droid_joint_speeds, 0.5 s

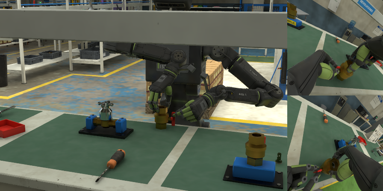R joints 102 0 -101 97 -107 102 -50, 442 43 967, -1 1 -100, 81 -59 -1, 38, tips 14 18 124, 23 71 125, 6 72 125, -10 40 59, -21 40 53. L joints 11 54 -32 131 27 -33 99, 430 99 940, 20 -88 -43, -98 -22 0, 0, tips 15 -40 124, 17 -53 125, 6 -45 63, -10 -43 56, -22 -42 51. Torso joints 401. Base. Camera 1931 450 1410, -92 -30 -24, -31 95 0

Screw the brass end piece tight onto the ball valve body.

[-0.01, -0.45, -0.21, -1.18, 1.08, 0.41, 1.39, 0.76, 0.001, 0.002, 0.000, 0.000, 0.000, 0.000, 0.000, 0.000, 0.000, 0.000, 0.002, -0.004, 0.000, 0.001, -0.002, 0.00, -0.01, 0.00, 0.00, -0.01, 0.00, 0.00, 1.00, 0.000, 0.000, 0.000, 0.000, 0.000, 0.000, 0.000, 0.000, 0.000, 0.000, 0.000, 0.000, 0.000, 0.000, 0.000, 0.001, 0.000, 0.000, 0.000]
